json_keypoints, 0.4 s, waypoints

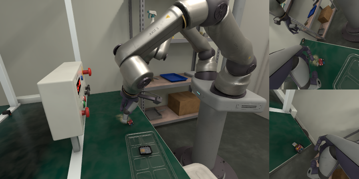R 526 45 73, -6 -3 -100, 72 -69 -2, 13, tips 17 26 114, 25 76 114, 5 36 98, -11 30 88. L 530 423 44, 35 4 -93, -1 100 4, 15, tips 17 -26 114, 26 -77 114, 5 -37 98, -11 -31 88. Camera 425 892 348, 13 -93 -35, -99 -13 -3
{"right": {"points": [533.1, 48.5, 192.4, 514.3, 56.0, 72.9, 538.2, 33.0, 72.3], "thumb": [17.2, 26.4, 113.7], "index": [25.4, 76.3, 114.0], "middle": [5.5, 35.9, 98.3], "ring": [-10.8, 30.2, 88.2]}, "left": {"points": [487.1, 417.9, 156.4, 529.5, 440.6, 45.1, 529.9, 405.8, 43.5], "thumb": [17.3, -25.6, 114.3], "index": [25.5, -77.2, 113.9], "middle": [5.5, -36.7, 98.3], "ring": [-10.9, -31.1, 88.1]}}

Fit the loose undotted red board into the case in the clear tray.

{"right": {"points": [533.0, 48.5, 192.4, 514.2, 56.0, 72.9, 538.2, 32.9, 72.3], "thumb": [17.2, 26.9, 113.9], "index": [25.4, 76.5, 113.7], "middle": [5.5, 36.0, 98.4], "ring": [-10.9, 30.3, 87.7]}, "left": {"points": [483.3, 435.8, 145.7, 536.3, 436.7, 36.7, 527.2, 403.1, 37.6], "thumb": [17.4, -26.0, 114.3], "index": [25.4, -77.3, 114.0], "middle": [5.5, -36.8, 98.4], "ring": [-10.9, -31.2, 88.1]}}
